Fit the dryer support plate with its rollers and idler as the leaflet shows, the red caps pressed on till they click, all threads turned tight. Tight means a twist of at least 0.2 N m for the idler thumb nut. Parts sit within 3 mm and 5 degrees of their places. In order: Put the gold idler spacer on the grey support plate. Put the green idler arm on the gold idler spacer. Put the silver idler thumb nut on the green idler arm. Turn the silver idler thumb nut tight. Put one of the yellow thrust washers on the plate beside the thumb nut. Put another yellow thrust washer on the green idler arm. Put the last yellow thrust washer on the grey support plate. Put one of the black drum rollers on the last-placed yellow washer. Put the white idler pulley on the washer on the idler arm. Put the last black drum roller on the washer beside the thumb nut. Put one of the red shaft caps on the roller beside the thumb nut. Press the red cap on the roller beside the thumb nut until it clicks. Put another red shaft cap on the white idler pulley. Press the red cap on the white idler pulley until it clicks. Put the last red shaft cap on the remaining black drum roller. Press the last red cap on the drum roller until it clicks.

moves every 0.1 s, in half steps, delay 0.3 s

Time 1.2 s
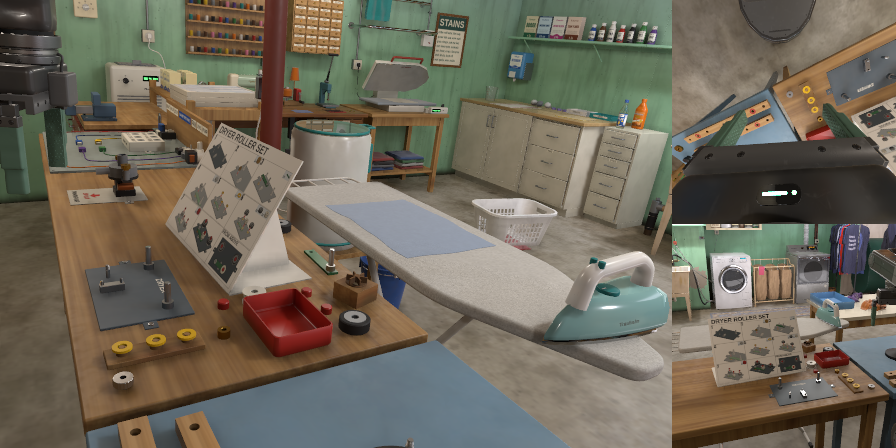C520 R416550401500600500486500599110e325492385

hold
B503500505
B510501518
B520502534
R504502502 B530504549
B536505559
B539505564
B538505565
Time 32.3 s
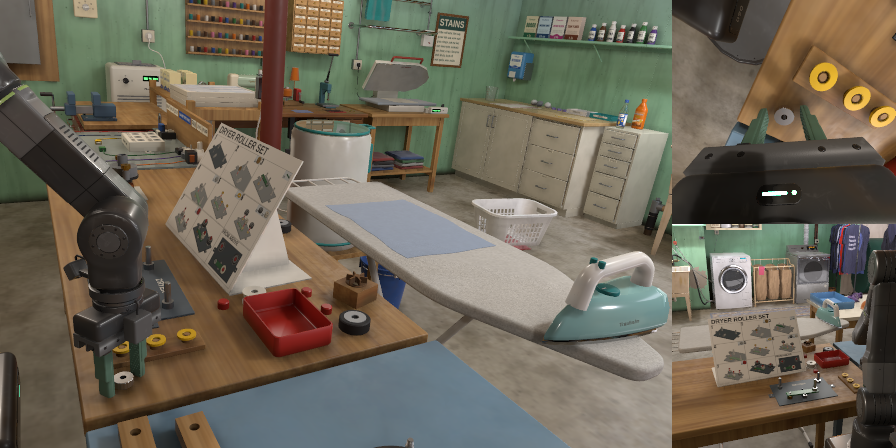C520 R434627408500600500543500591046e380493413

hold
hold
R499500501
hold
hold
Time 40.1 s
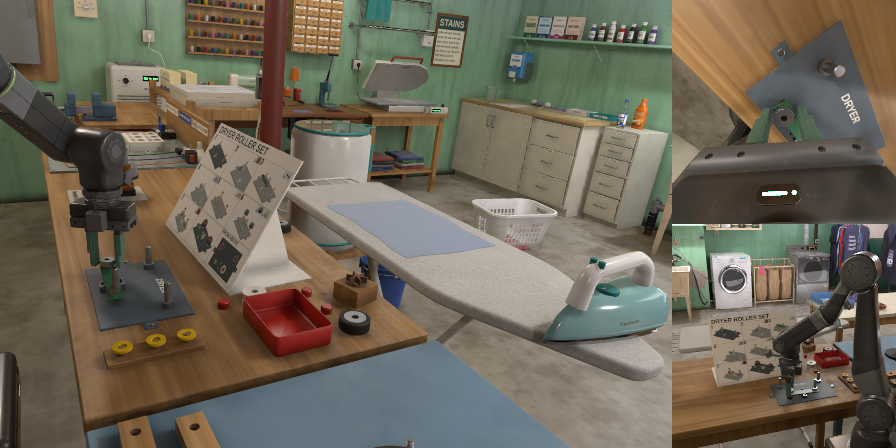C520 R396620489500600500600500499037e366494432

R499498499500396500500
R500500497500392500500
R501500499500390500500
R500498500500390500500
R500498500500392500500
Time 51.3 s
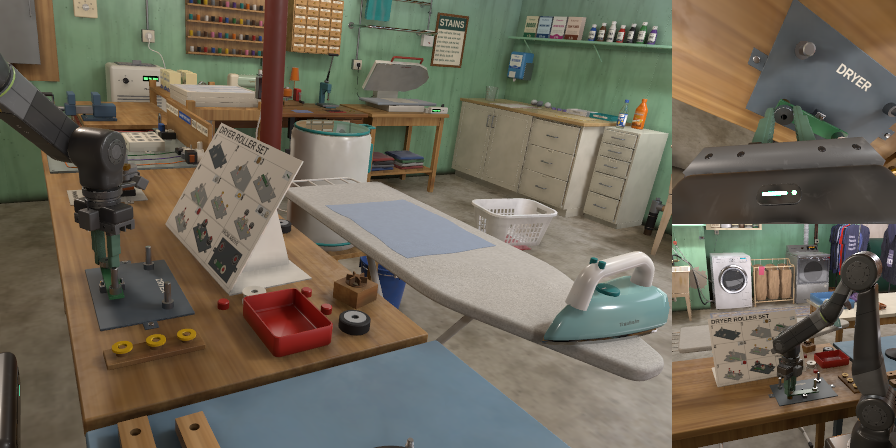C520 R396620488500600500588500453027e366494432

R500500500500608500500
R500500500500610500500
R500500500500610500500
R500500500500608500500
R500500500500608500500
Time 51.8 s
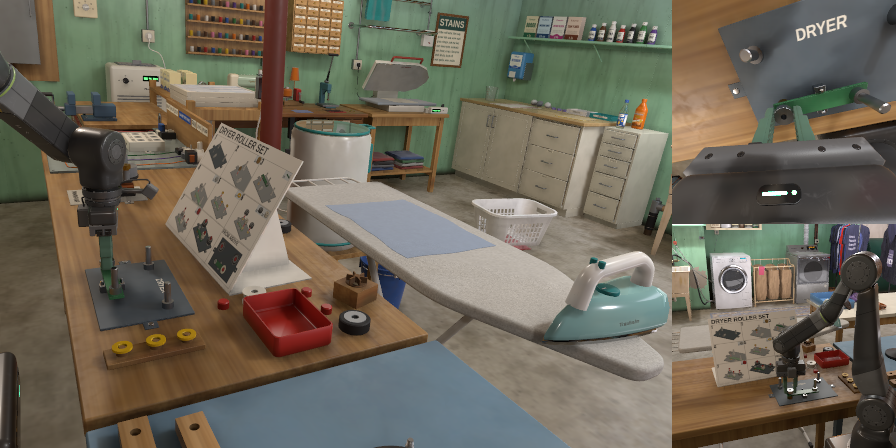C520 R396620488500600500514500401027e366494432

R500500500501608501500
R500500500501608501500
R500500500500608500500
R500500500500608500500
R500500500500610500500
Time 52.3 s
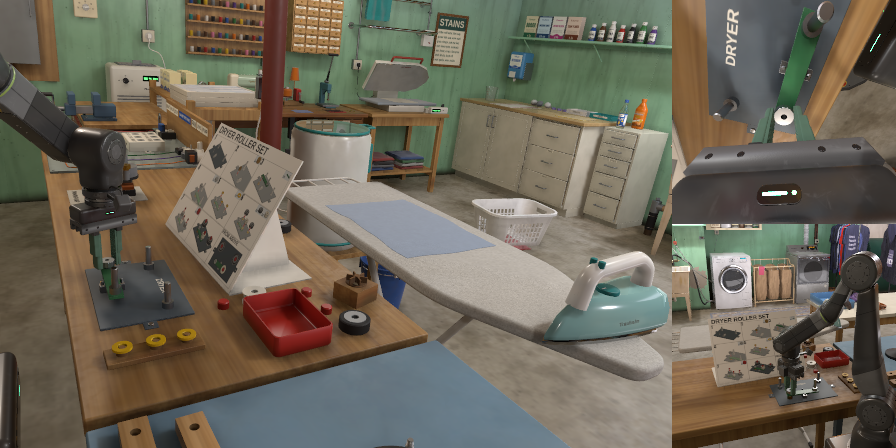C520 R396620488500600500422500438027e366494432

R500500500500610500500
R500500500501608501500
R500500500501608501500
R500500500500608500500
R500500500500608500500
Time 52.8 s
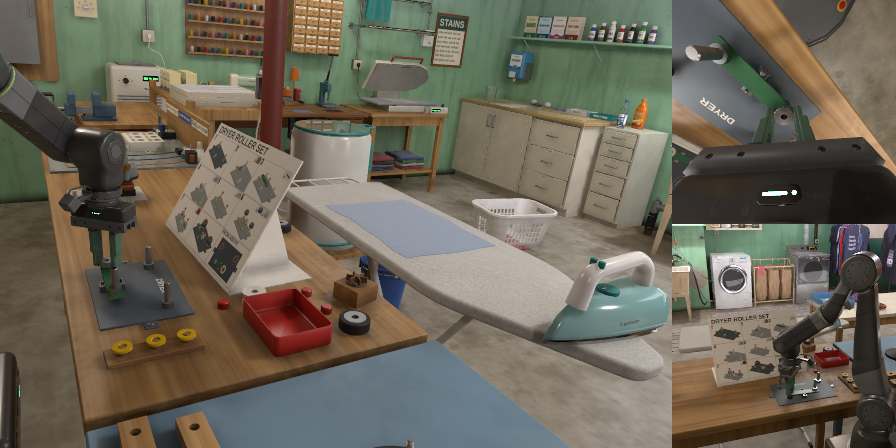C520 R396620488500600500407500536027e366494432

R500500500501608501500
R500500500501610501500
R500500500500610500500
R500500500500608500500
R501500499501608501500
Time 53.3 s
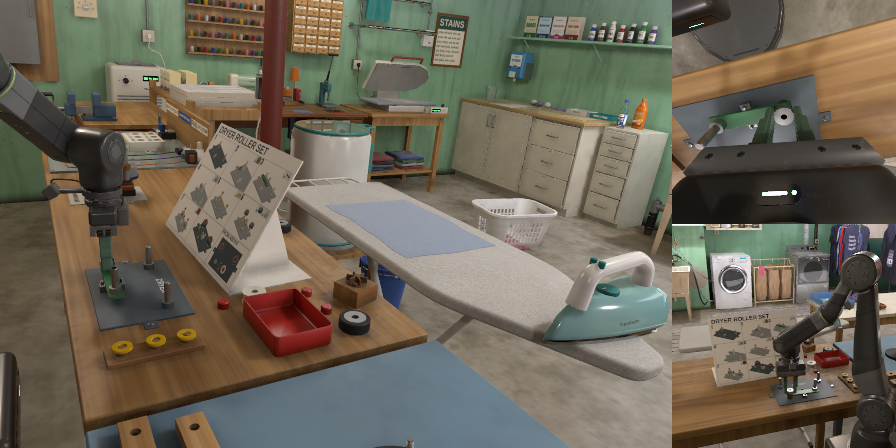C520 R396620488500600500484500599027e366494432

R501500499501608501500
R501500499500608500500
R500500500500608500500
R500500500500610500500
R500500500500602500500
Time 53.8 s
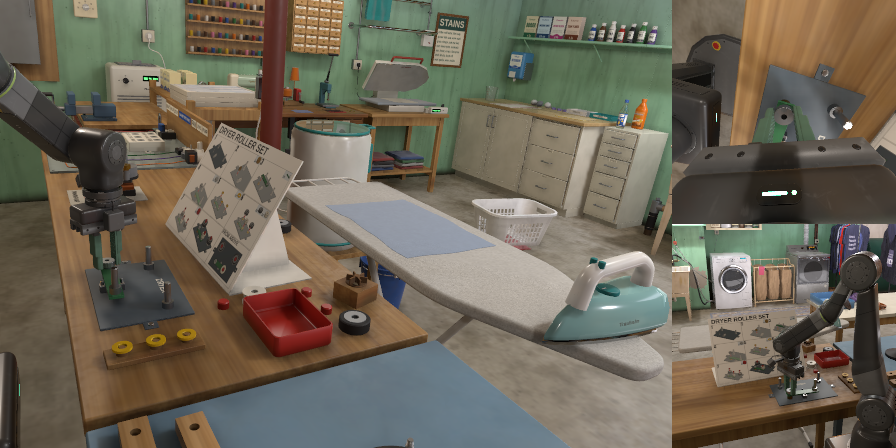C520 R396620488500600500577500564027e366494432

R501500499500562500500
hold
R501500499500504500500
hold
hold
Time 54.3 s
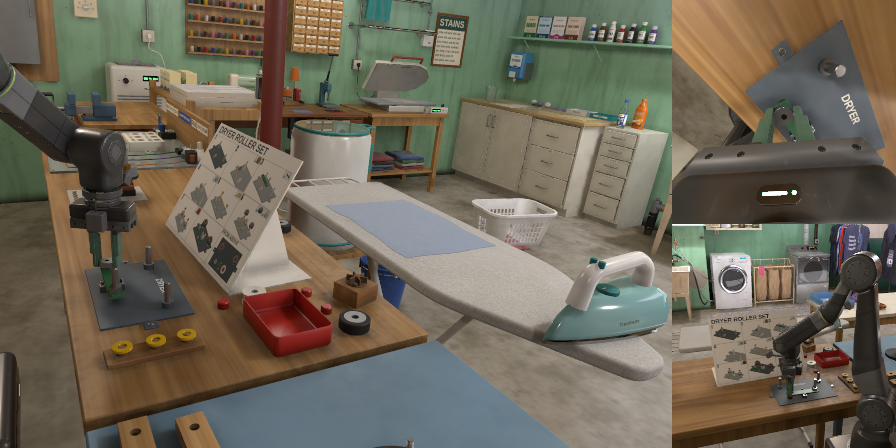C520 R396620488500600500600500500027e366494432

R500500500500500500511
hold
hold
hold
R500498497500492500500
R500498497500452500500
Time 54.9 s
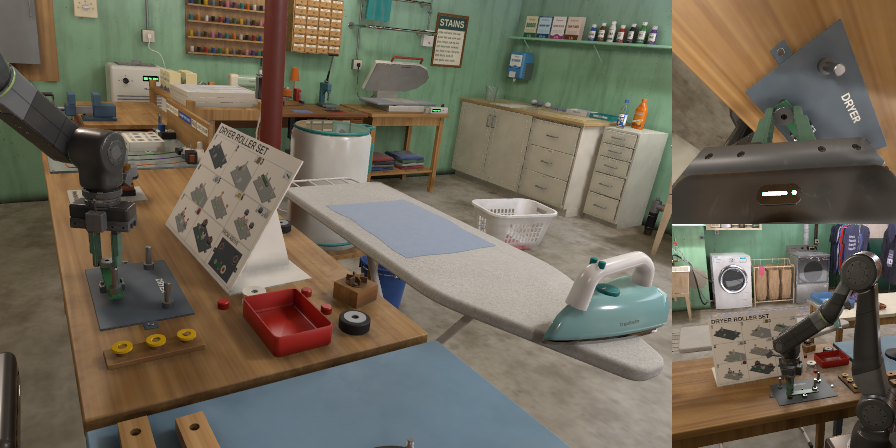C520 R396620489500600500600500499038e366494432

R501500499500412500500
R500500500500396500500
R499500499500392500500
R500498497500392500500
R501498499500392500500
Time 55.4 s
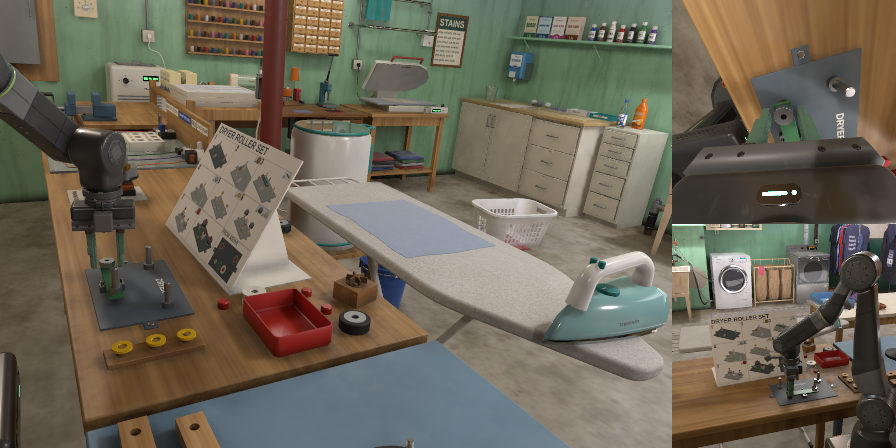C520 R396620489500600500585500552038e366494432

R501500499500392500500
R500500500500392500500
R499500499500390500500
R500500497500390500500
R501498499501392499500
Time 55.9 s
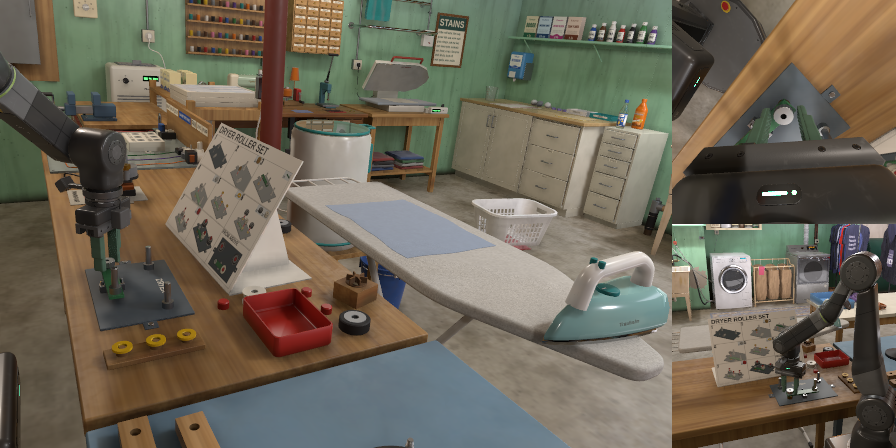C520 R396620489500600500498500600038e366494432

R500498500501392499500
R499500499500392500500
R501500499500392500500
R501500499500392500500
R499500499499392499500
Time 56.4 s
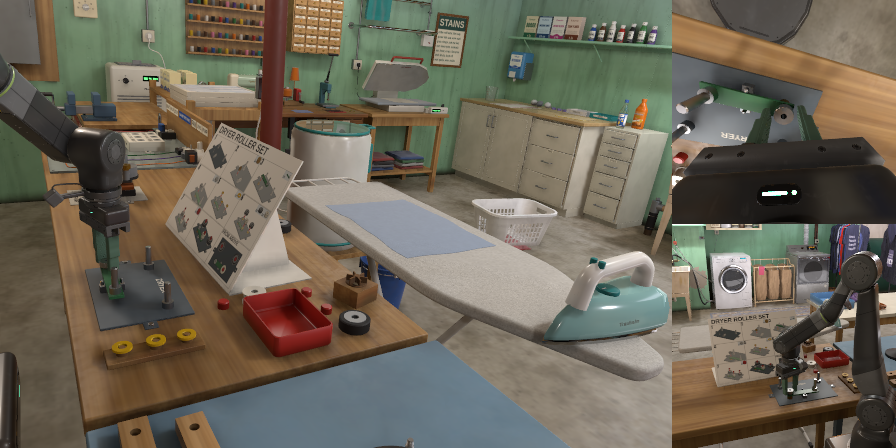C520 R396620488500600501413500549038e366494432

R499498499499392499500
R501498499500392500500
R501500499500392500500
R501500499500392500500
R499500499500390500500
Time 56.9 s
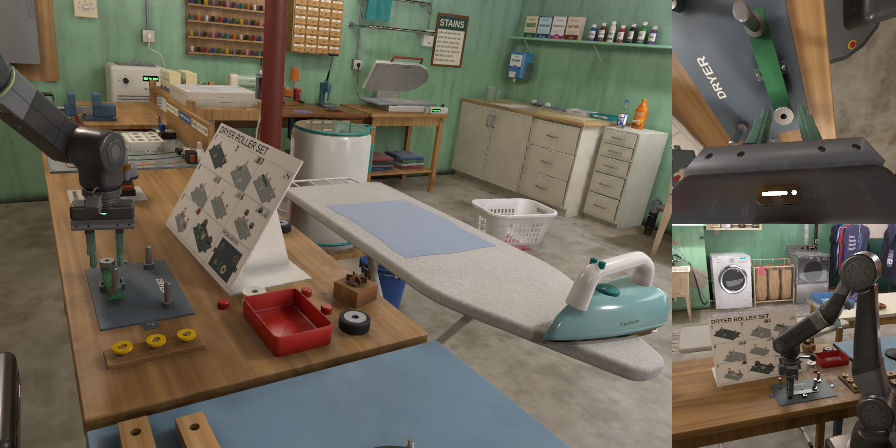C520 R396620488500600500414500450038e366494432

R499500499500390500500
R501498499501392499500
R501498499501392499500
R500500497500392500500
R500500500500392500500
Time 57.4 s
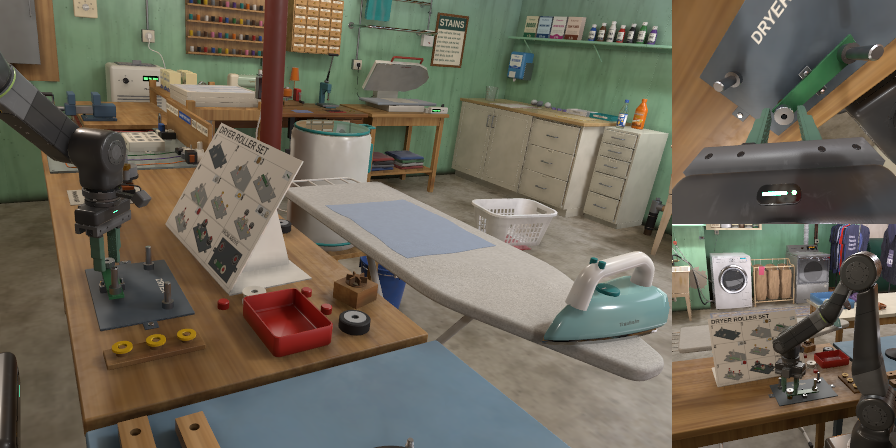C520 R396620488500600500500500400038e366494432

R500500500500392500500
R499500499500400500500
R500498497500438500500
R501498499500478500500
hold
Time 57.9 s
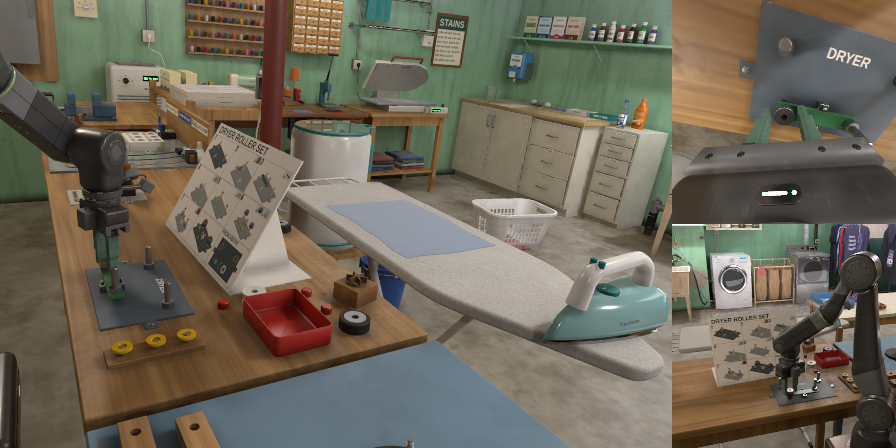C520 R396620488500600500585500447038e366494432

R500500500500500500463
hold
hold
hold
R500500497500508500500
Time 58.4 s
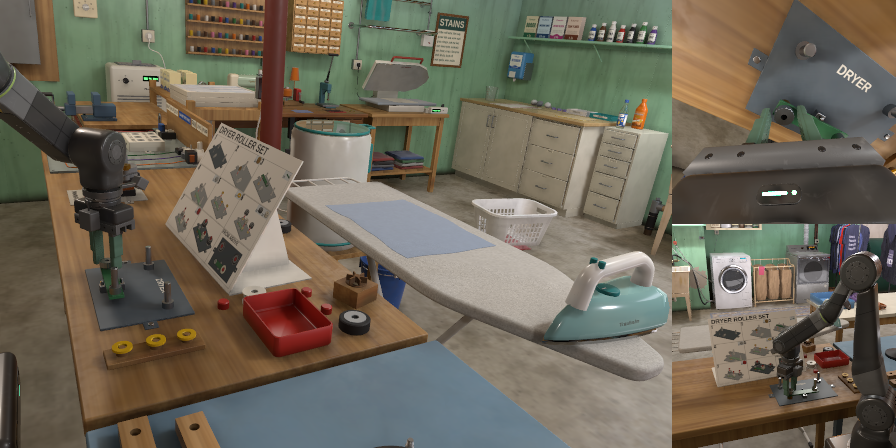C520 R396620489500600500590500456028e366494432

R500500497500546500500
R500500497500588500500
R500500497500606500500
R499500499500608500500
R499500499500608500500
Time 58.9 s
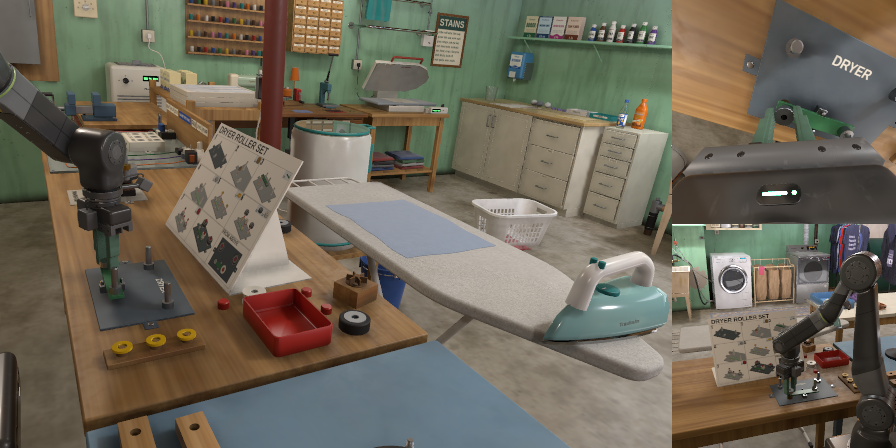C520 R396620488500600500569500428026e366494432

R499500499501608501500
R499500499501608501500
R500500500500610500500
R500500500500610500500
R500500500500608500500
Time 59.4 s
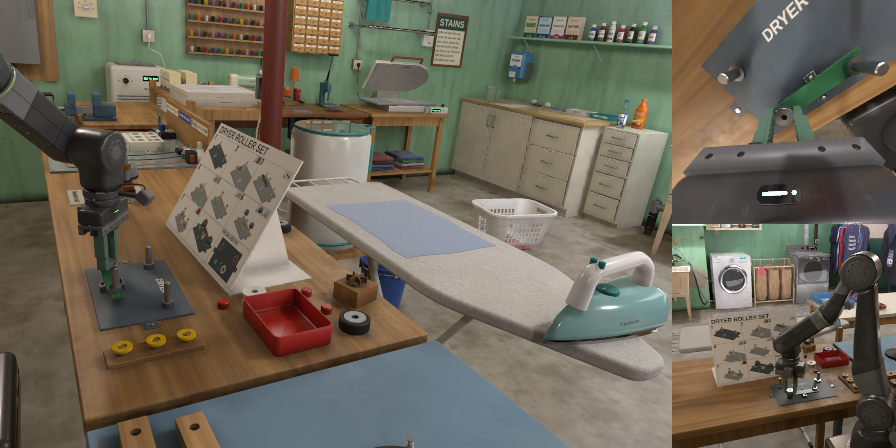C520 R396620488500600500473500404026e366494432

R500500500501608501500
R500500500501608501500
R500500500500608500500
R500500500500608500500
R500500500500610500500
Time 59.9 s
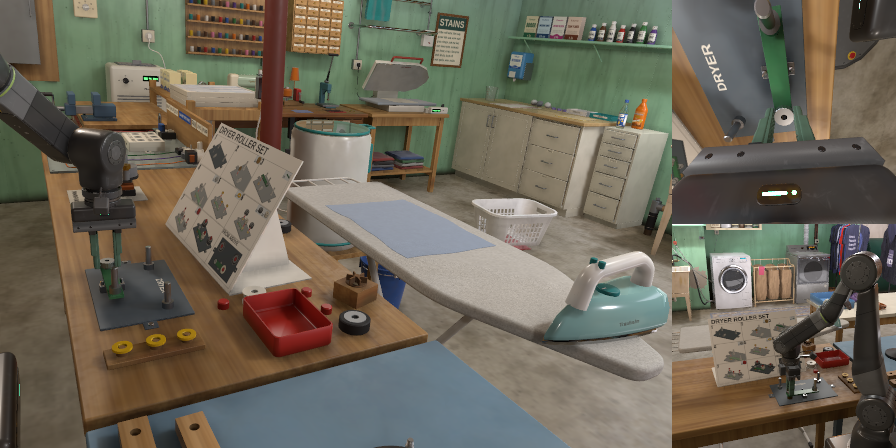C520 R396620488500600500403500475026e366494432

R501500501501610501500
R501500501501608501500
R501500501500608500500
R501500501500608500500
R503500500500608500500
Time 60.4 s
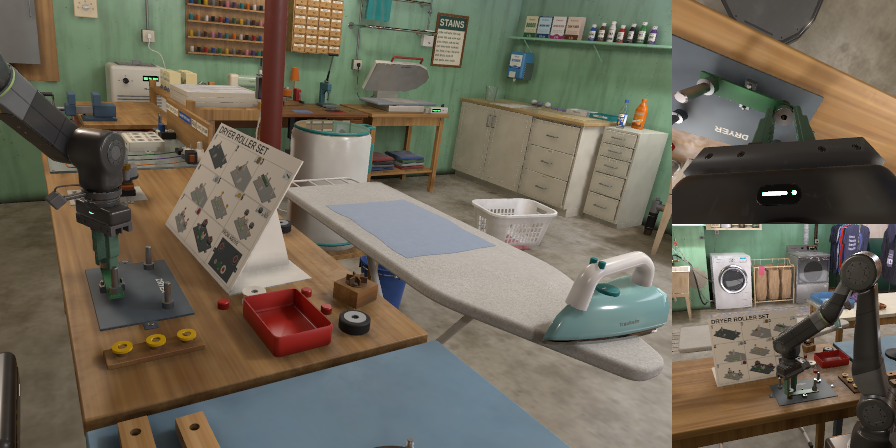C520 R396620488500600500429500571026e366494432

R503500500500608500500
R503500500500608500500
R501500499500610500500
R501500499500610500500
R501500499500608500500
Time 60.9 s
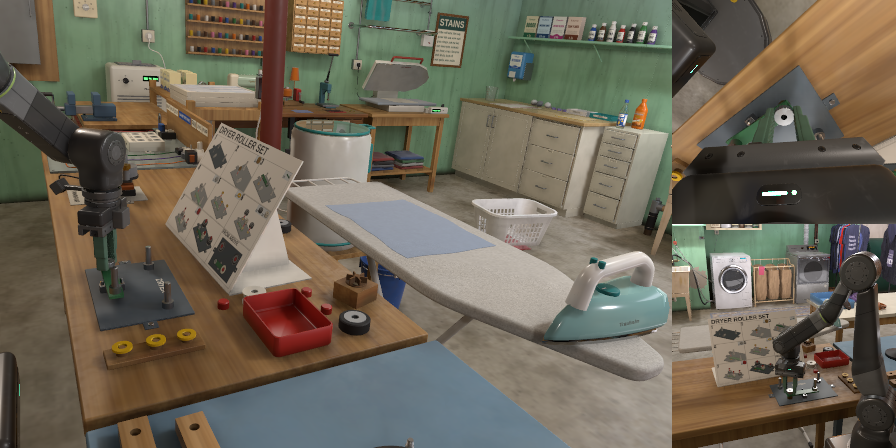C520 R396620488500600500525500597026e366494433

R501500499500608500500
R501500499500608500500
R501500499500600500500
R501500499500562500500
R501500499500522500500
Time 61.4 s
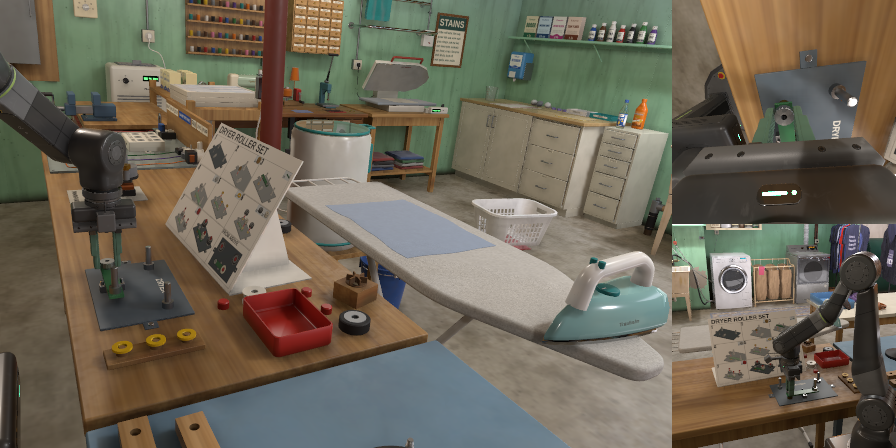C520 R396620489500600500596500527026e366494433

hold
hold
R500500497500500500511
hold
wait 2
R500498500500492500500
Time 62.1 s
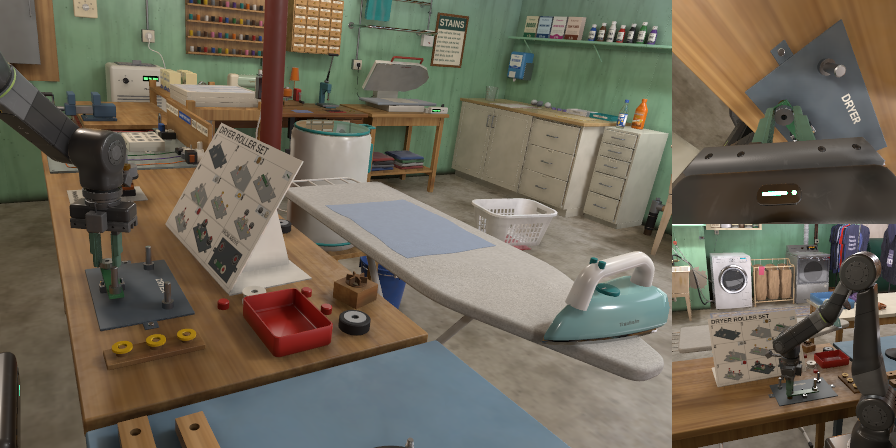C520 R396620489500600500600500499026e366494433

R500498500500456500500
R501500499500416500500
R501500499500398500500
R500500500500396500500
R499498499500396500500
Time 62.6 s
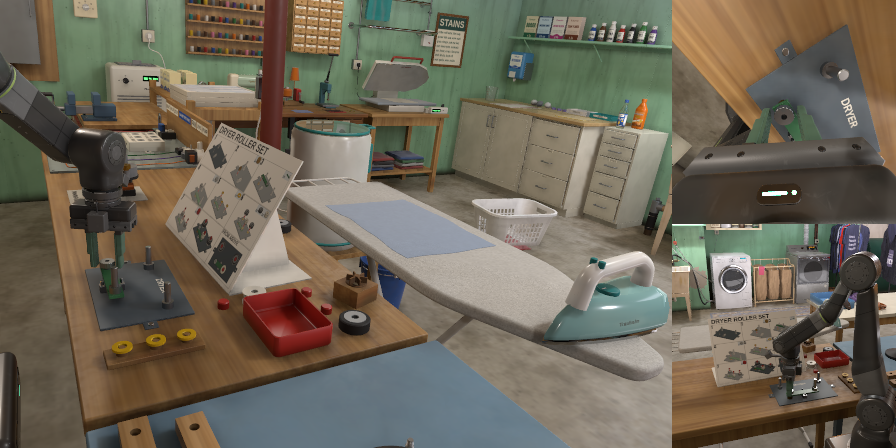C520 R396620488500600500597500523037e366494433

R500498497500394500500
R500500497500394500500
R500500500500396500500
R500500500500396500500
R501500499500396500500
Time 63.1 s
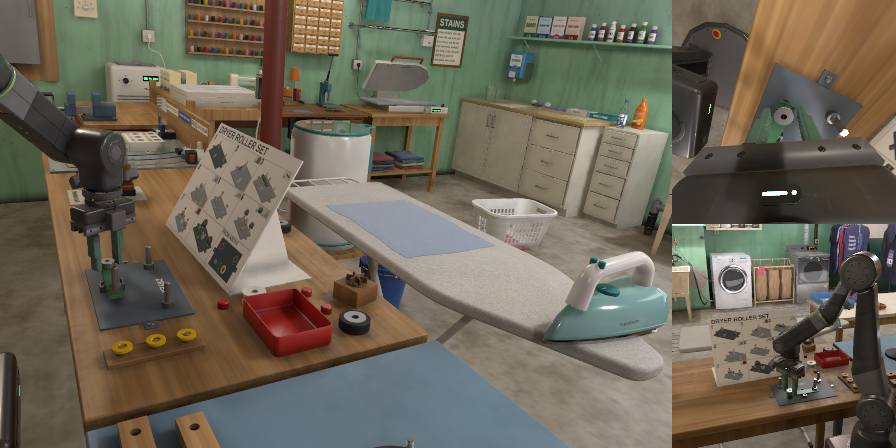C520 R396620488500600500533500595037e366494433

R500500497500396500500
R499498499500394500500
R500498500500394500500
R501500499500396500500
R501500499500396500500
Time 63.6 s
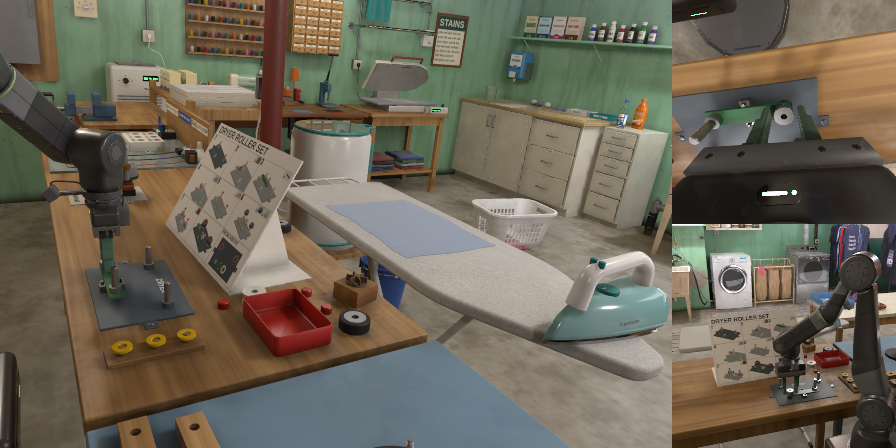C520 R396620488500600500438500578037e366494432

R501498499500396500500
R500498500500394500500
R499500499500394500500
R500500497500396500500
R500500497501396499500
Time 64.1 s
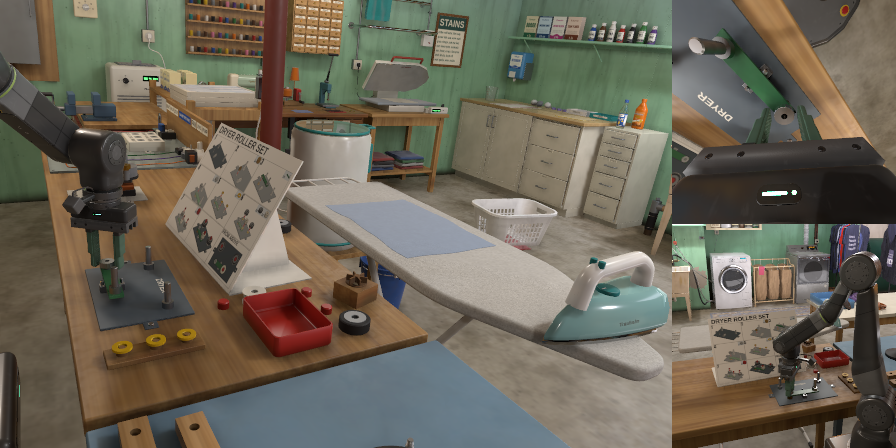C520 R396620488500600500401500489037e366494433

R500500500501396499500
R500498500500394500500
R501498499500394500500
R500500497500396500500
R499500499500396500500
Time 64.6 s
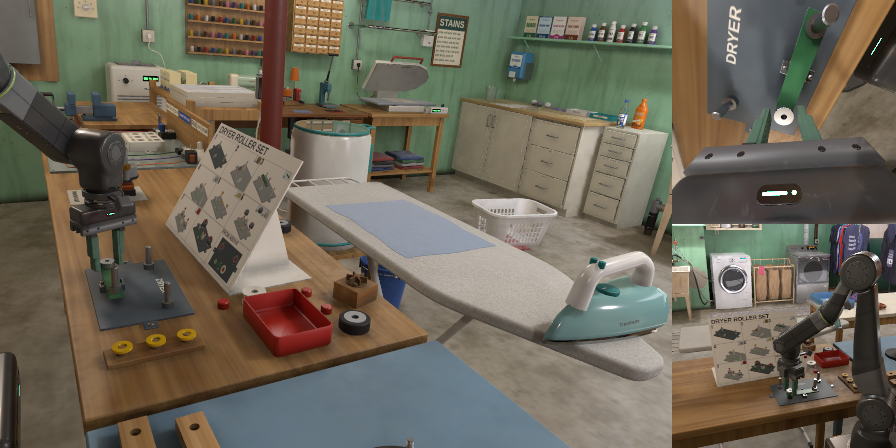C520 R396620488500600500456500410037e366494433

R500500500501396499500
R501500499501396499500
R500498497500402500500
R500498500500440500500
R500500500500480500500
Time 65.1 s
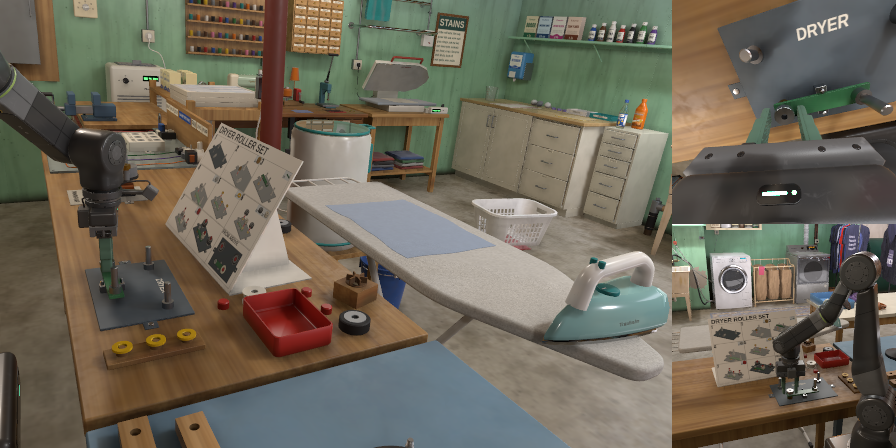C520 R396620488500600501552501415037e366494432

hold
R500500497500500500463
hold
hold
hold
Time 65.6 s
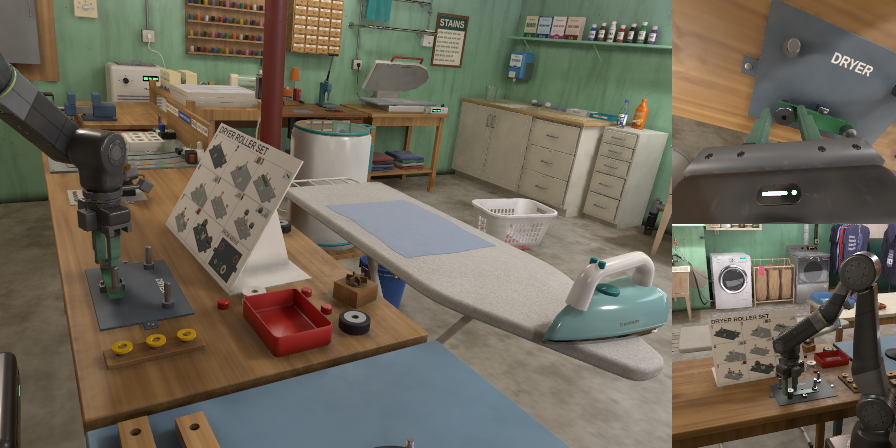C520 R396620488500600500580500440037e366494433

hold
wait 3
R500498500500508500500
R500498500500546500500
R500498500500586500500
R500498500500604500500
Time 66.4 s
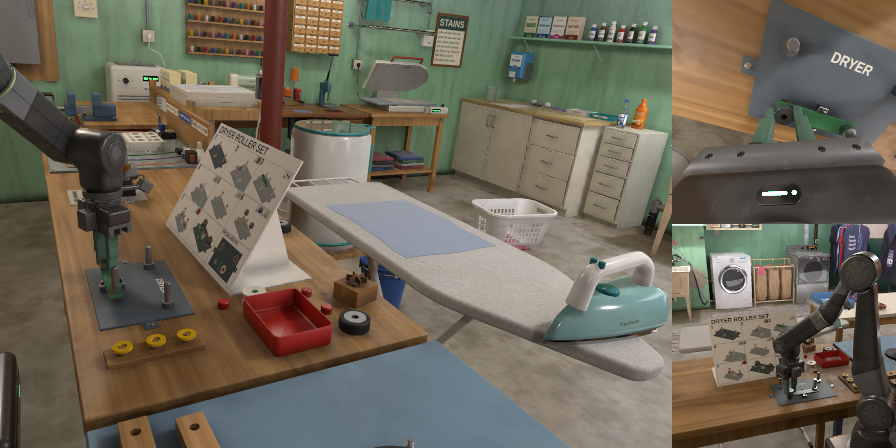C520 R396620488500600500579500439027e366494433

R500498500500608500500
R500498500500608500500
R500498500500608500500
R500498500500608500500
R500498500500608500500
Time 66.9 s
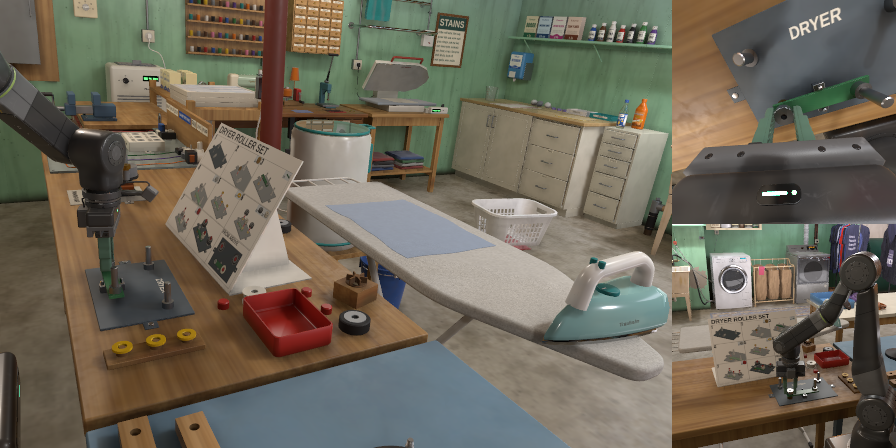C520 R396621488500600500506500400027e366494433

R500498500500608500500
R500498500501608501500
R500498500501608501500
R500498500500608500500
R500498500500608500500
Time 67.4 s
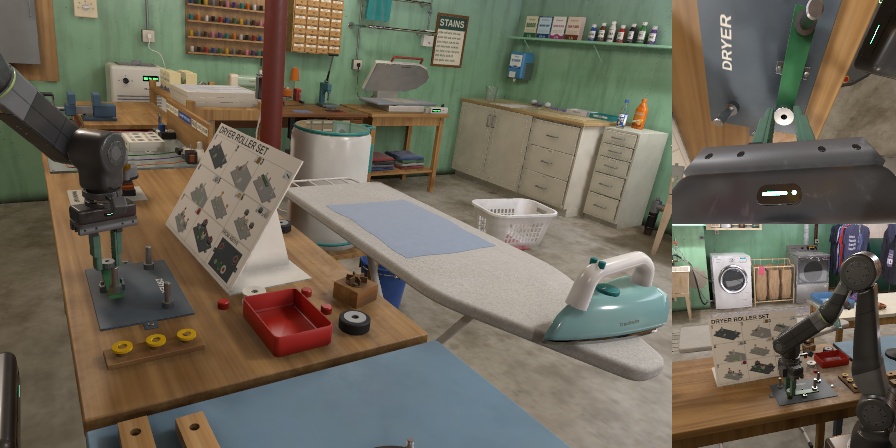C520 R396621488500600500417500444027e366494433

R500498500500608500500
R500498500501608501500
R500498500501608501500
R500498500500608500500
R500498500500608500500
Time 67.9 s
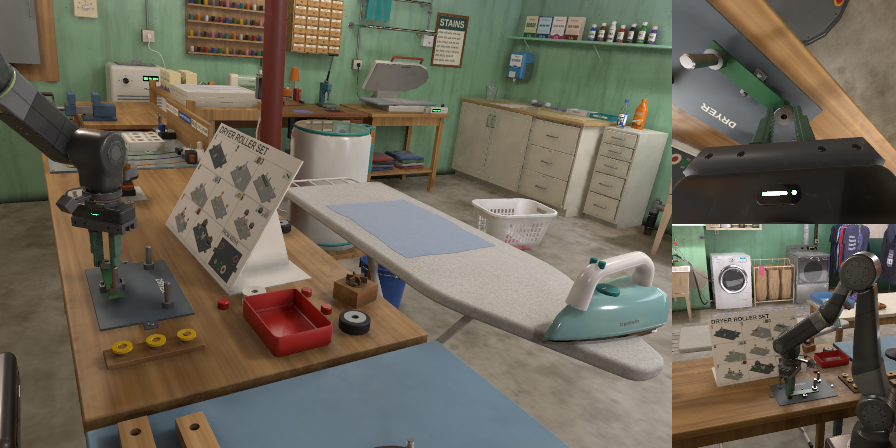C520 R396621488500600500410500543027e366494433

R500498500501608501500
R500498500501608501500
R500498500500608500500
R500500500500602500500
R500500500501564501500
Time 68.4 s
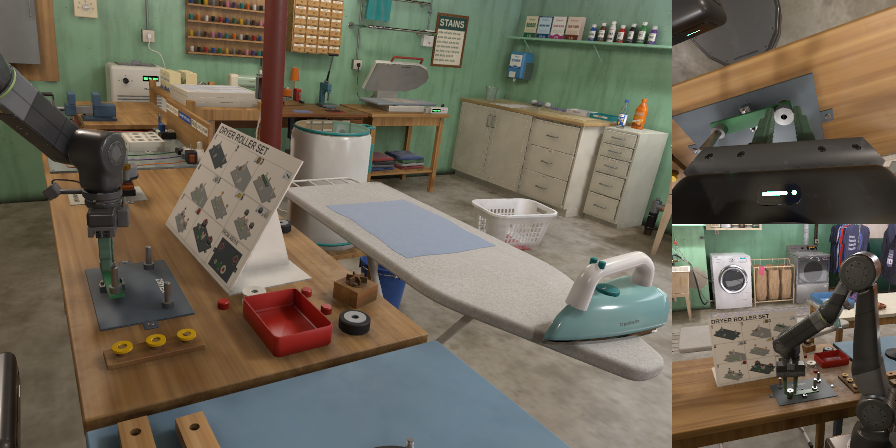C520 R396621488500600500490500600027e366494433

hold
R500500500501504499500
hold
hold
R500500500500528500500
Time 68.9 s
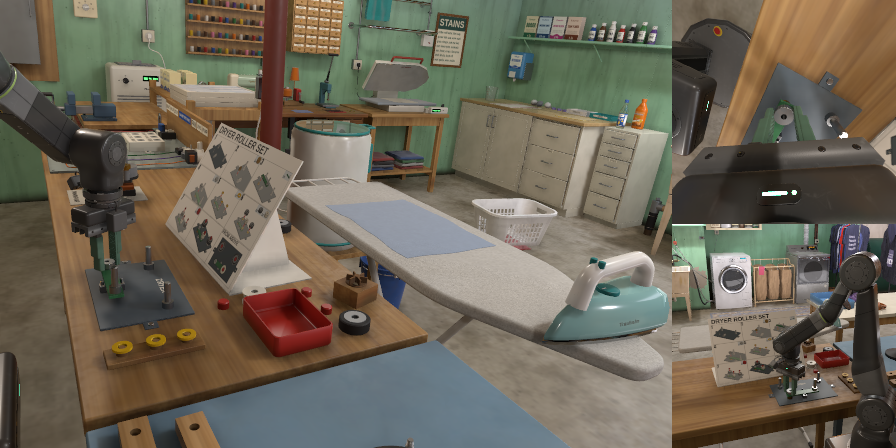C520 R396621488499600500547500588027e366494433

R500500500500558500500
R501500499500568500500
R501498499500562500500
R501498499500540500500
hold
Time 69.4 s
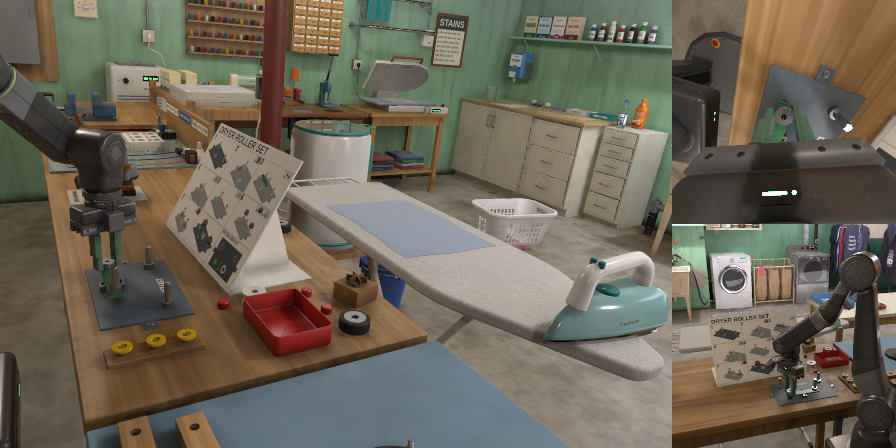C520 R396621488500600500570500571027e366494433

hold
R500500500501528499500
R500500500501550499500
R501500499501536501500
hold
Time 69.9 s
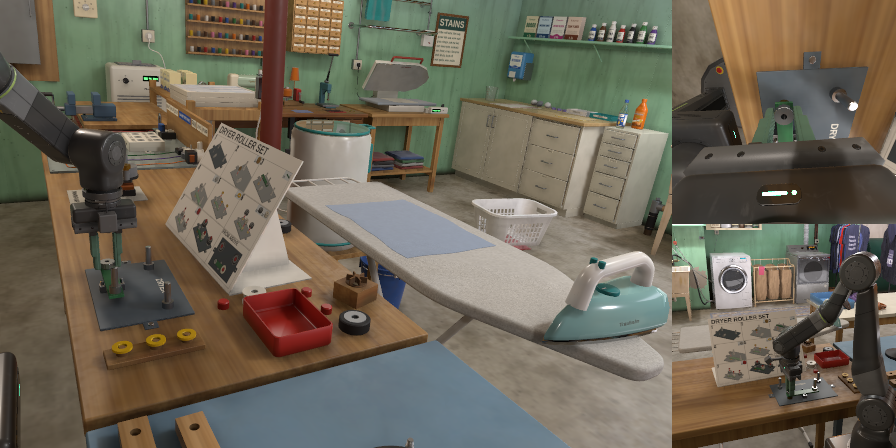C520 R396621488500600500586500550027e366494433

hold
R501498499500510500500
R501498499500516500500
hold
R500498500500504500500
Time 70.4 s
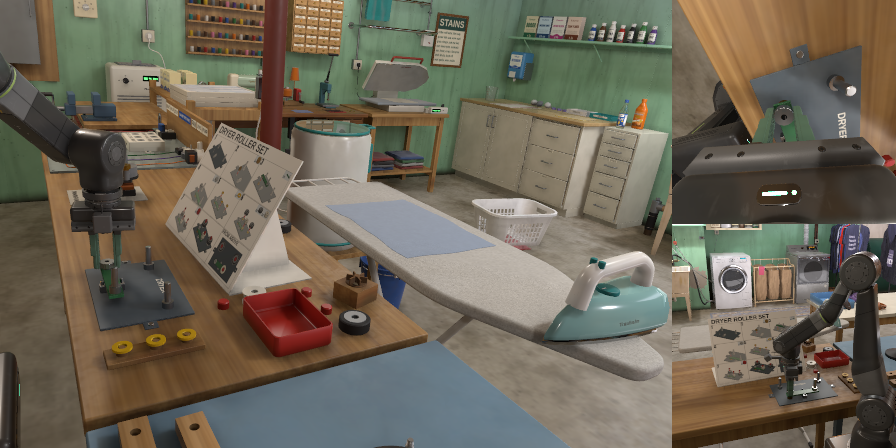C520 R396621488500600501595500530026e366494433

hold
hold
R500500500500502500513
hold
hold
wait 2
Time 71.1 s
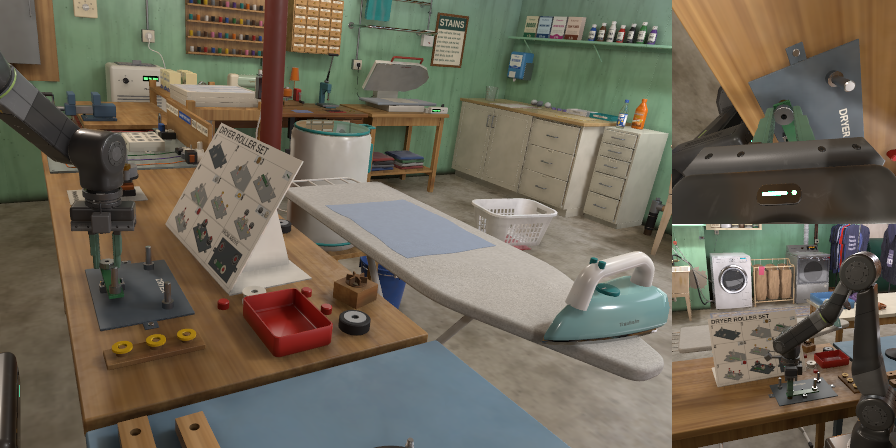C520 R396621488500600500597500524026e366494433

R500498497
hold
hold
hold
hold
hold
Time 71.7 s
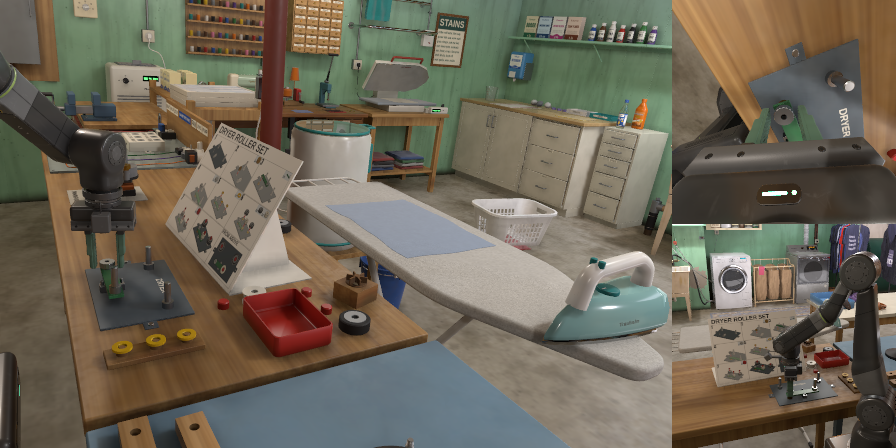C520 R396621488500600500597500524039e366494433

R500500497
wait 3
R501478499
R501454499
R502428496
R505414490500494500509
R525430465500474500500
R546458435500456500500
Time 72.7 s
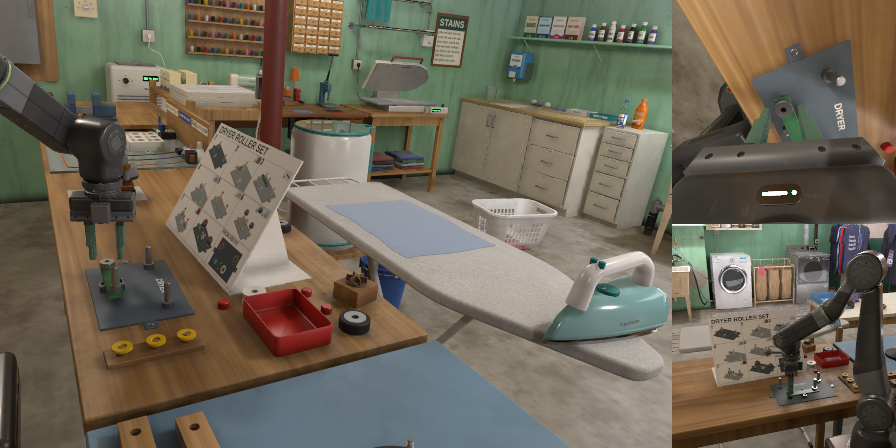C520 R396611488500600500597500524039e365493425

R557484420499446499500
R560500417499442499500
R561508416499440499500
R561512416499440499500
R561512416499440499500
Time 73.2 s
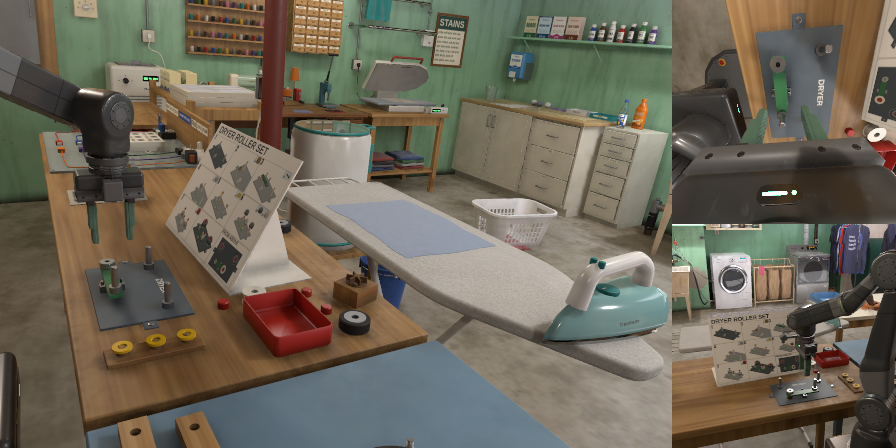C520 R408601472500600501580500560048e361492410

R563512414499440499500
R563506414499440499500
R561506416499442499500
R558514421497444500500
R552524429497450500500
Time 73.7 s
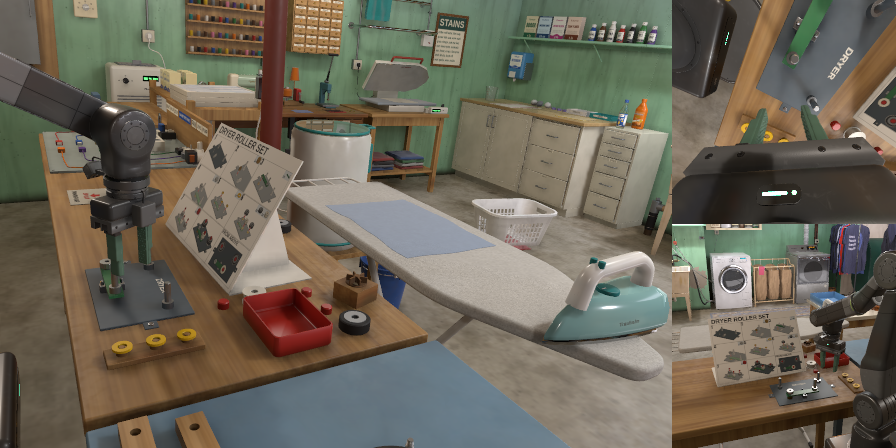C520 R425603448500600501535499594048e360492409

R543536443499460499500
R529542458499470499500
R517538477499482499500
R509526489499492499500
R502514496
